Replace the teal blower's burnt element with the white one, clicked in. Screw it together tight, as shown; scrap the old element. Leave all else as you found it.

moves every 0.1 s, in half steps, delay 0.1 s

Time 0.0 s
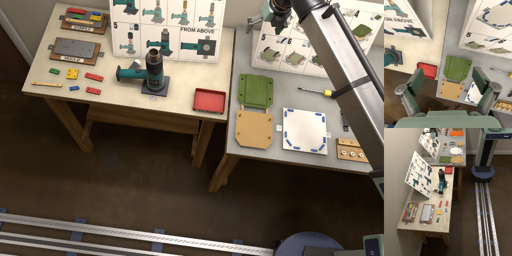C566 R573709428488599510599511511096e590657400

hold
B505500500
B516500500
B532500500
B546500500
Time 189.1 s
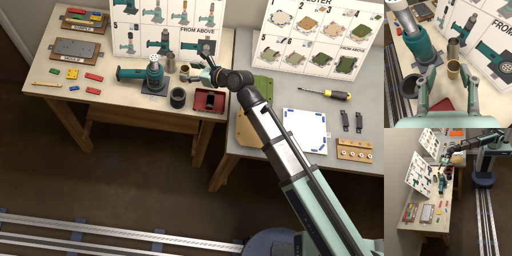C566 R513743410431554549557499582051e564715360

R401420474498492500500
R390444484500492498500
R390472494500494498500
R404500506500496500500
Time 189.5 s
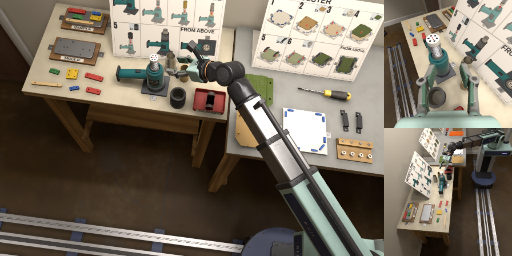C566 R500730405430555545554500584051e553702359

R425518515
R450522518
R472518514
R487508508
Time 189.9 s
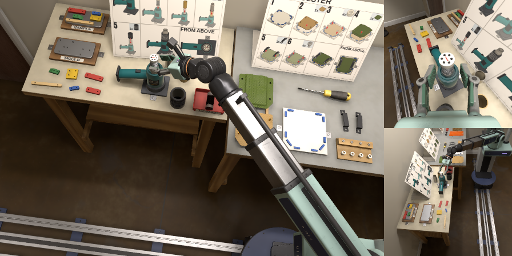C566 R486731407429555544552500585051e541703362

hold
hold
hold
R500500500500500500460
R500500500500500500460
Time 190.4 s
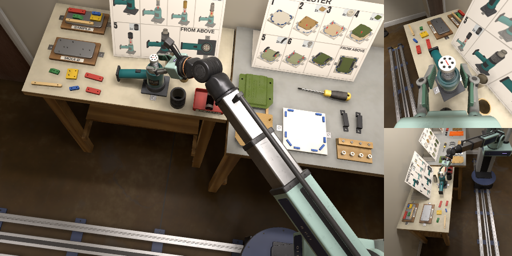C566 R485732408429555544552500585051e540704363

R500500500500500500460
R500500500500500500460
hold
hold
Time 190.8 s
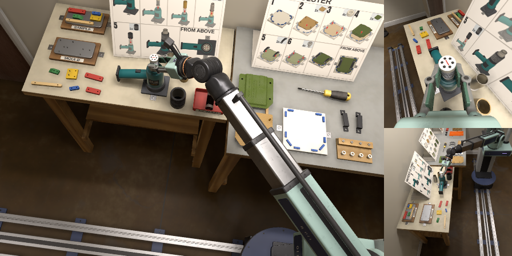C566 R485732408429555544552500585028e540704363

R500496500
R500486500
R500476500
R500468500
R500472500
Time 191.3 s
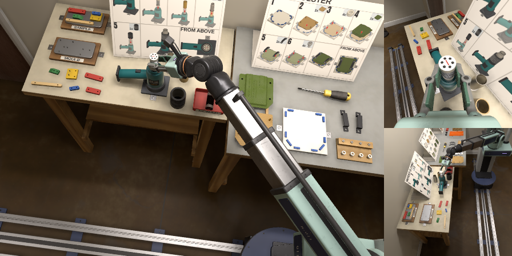C566 R485730408429555544552500585028e540703363

R500482500
R500492500
hold
hold
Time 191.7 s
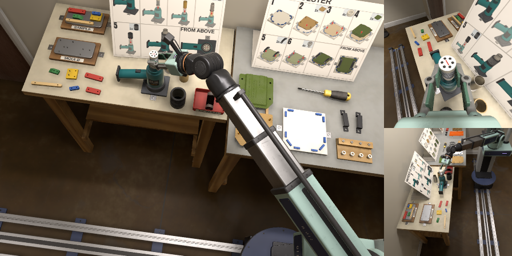C566 R485727408429555544552500585028e539700363

hold
R500506500500502502500
R500514500503504504500
R500522500
R500524500
R500524500
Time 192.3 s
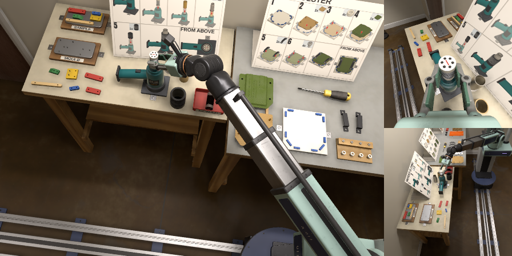C566 R484728408429553545554500584028e540702362

R500518500
R500512500500502500500
hold
hold
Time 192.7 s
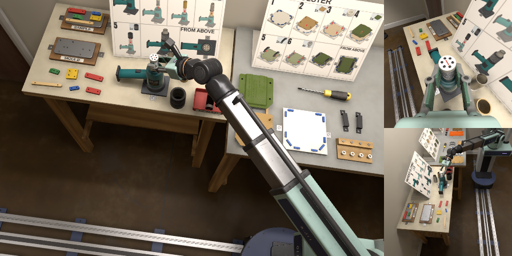C566 R485732408429553546554500584028e540705362

hold
R500506500
R500512500
R500516500
R500520500
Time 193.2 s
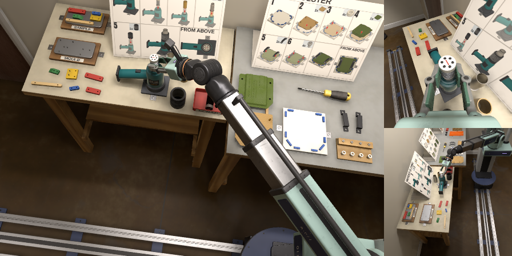C566 R485732408429553546555500584028e540705361

hold
hold
R498512502
R498506502
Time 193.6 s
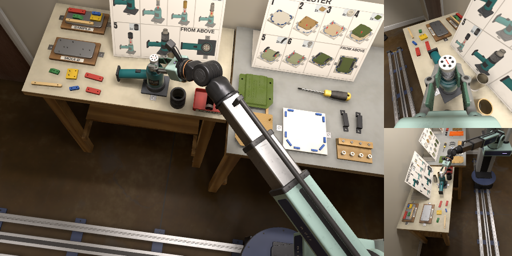C566 R485732408428551547555500584028e540706361

R498500502
R498498502
hold
hold
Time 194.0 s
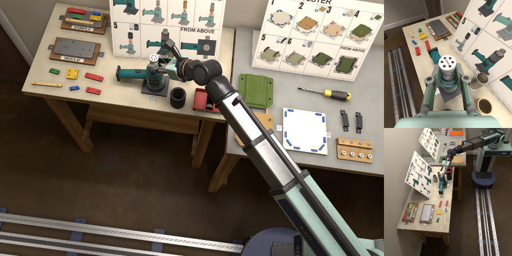C566 R485732408429553546555500584028e540705361

R500498502500498500529
hold
hold
R500498500
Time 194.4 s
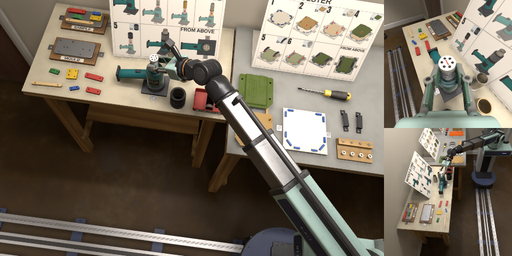C566 R485732408429553546555500584040e539705361

hold
hold
R502498498
R511492492
R526484486
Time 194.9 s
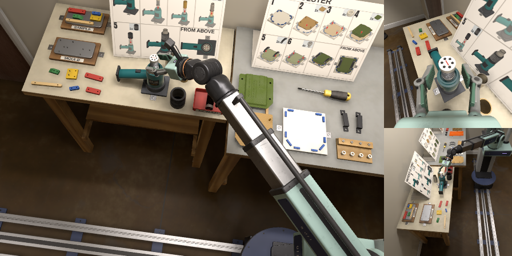C566 R485732408429553546554500584058e540705362

R557482477500502500500
R586490477500504498500
R606516492500506498500
R612544516498508498500
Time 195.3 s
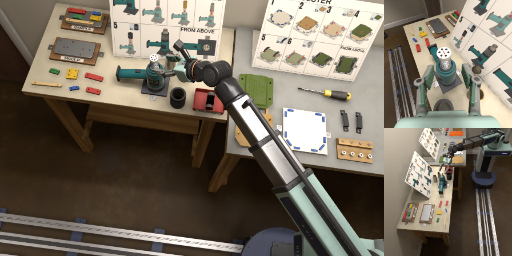C566 R496730404430553547556500583058e550703357

R604572543498508498500
R588582558498508498500
R567574555
R549556543500504498500
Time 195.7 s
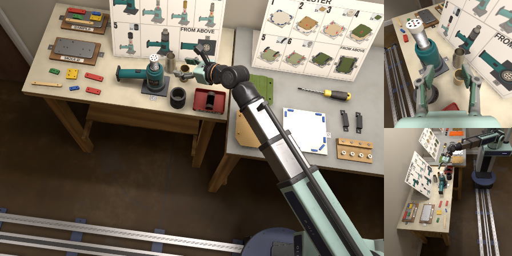C566 R510740411432554549559500581058e559710360

R530534524
R516516512
hold
hold
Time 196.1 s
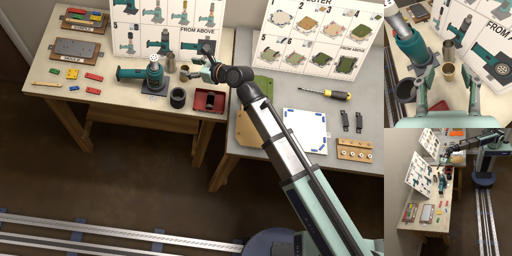C566 R515745415433555550559500580058e564716364

hold
R496518503
R491536505
R482560513
R474570518
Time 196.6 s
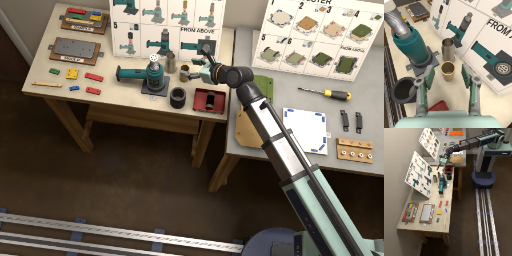C566 R514748415433555550560500580057e564718365

R471564521
R471548521
R480526515
R489512508
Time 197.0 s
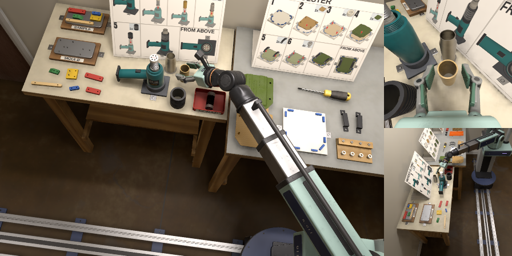C566 R510757418433555550560500580058e560726368

hold
hold
hold
R500500500500500500460
R500500500500500500460
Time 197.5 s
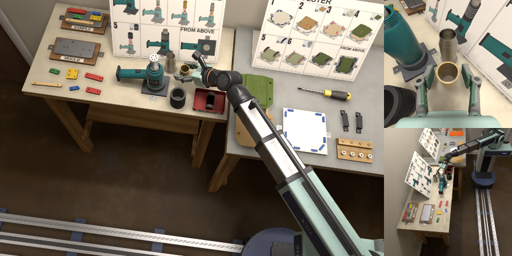C566 R509759419433555550560500580058e559727369

R500500500500500500460
R500500500500500500460
R500500500500500500490
R500500500500500500490
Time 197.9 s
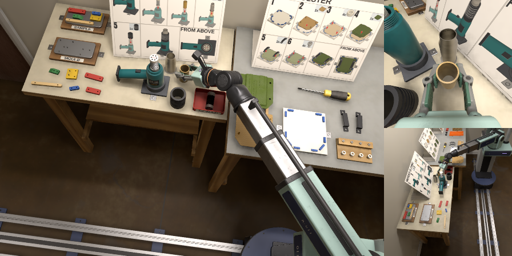C566 R509759419433555550560500580034e559727369

R500492500500500500490
R500478500
R498450500
R492418499
R485392494
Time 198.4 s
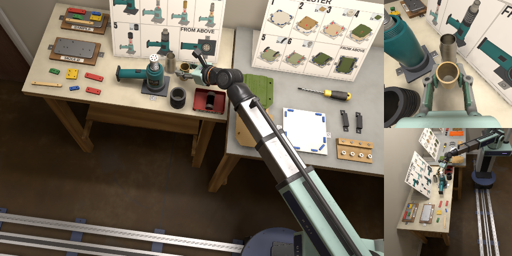C566 R509755419433555550560500580034e559725369

R474374492
R468368489
R460366488500498502500
R453368485
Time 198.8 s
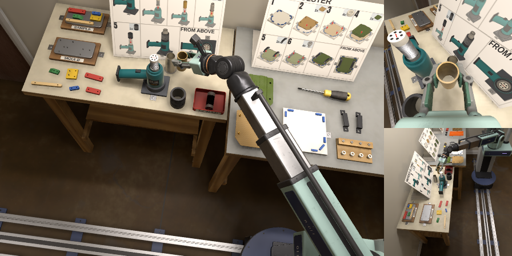C566 R505735418433555550560500580034e556709368

R449370481
R440374479500498502500
R430380476
R421402473
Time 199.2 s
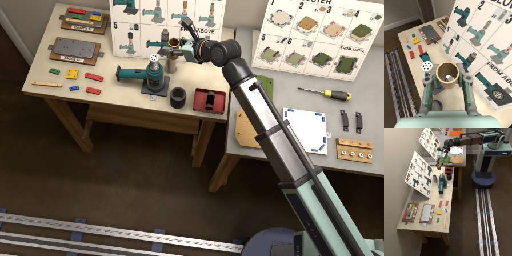C566 R496715415432555549559500581034e549691367

R417434472502498502500
R425472475
R445504482
R468520491
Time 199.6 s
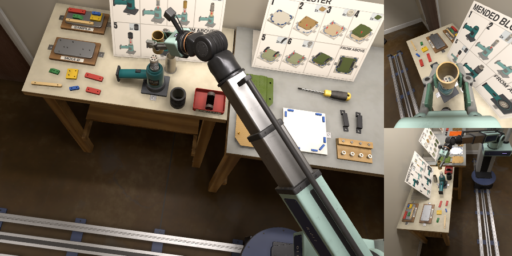C566 R484704411432554549558500581034e538681364

hold
hold
hold
hold
